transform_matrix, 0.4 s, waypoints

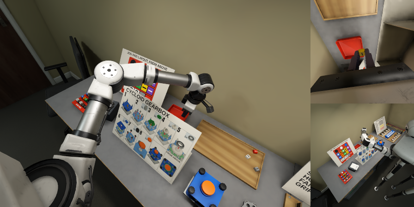R 798 -30 147, -3 18 -98, -99 -17 0, 17. Base. Camera 336 -193 727, 53 42 -74, 64 -77 2
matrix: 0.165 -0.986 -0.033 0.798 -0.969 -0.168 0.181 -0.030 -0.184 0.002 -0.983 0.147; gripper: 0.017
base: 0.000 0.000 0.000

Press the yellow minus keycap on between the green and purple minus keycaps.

matrix: 0.117 -0.993 -0.027 0.803 -0.975 -0.120 0.187 0.111 -0.188 0.004 -0.982 0.200; gripper: 0.009
